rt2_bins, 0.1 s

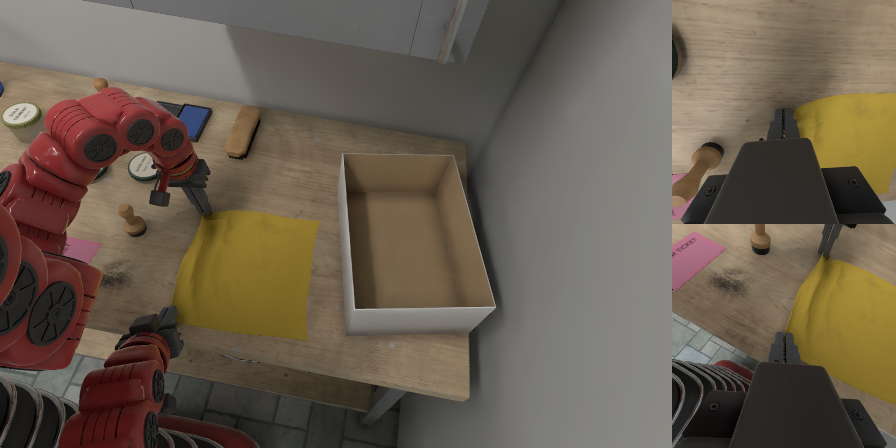R 110 316 903, -24 66 -71, 91 41 8, 2. L 90 546 900, 9 7 -99, 99 10 10, 2. Camera 393 101 1599, -3 55 -83, 98 17 7

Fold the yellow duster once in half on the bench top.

0 141 128 139 129 121 120 253 141 129 139 132 121 129 255
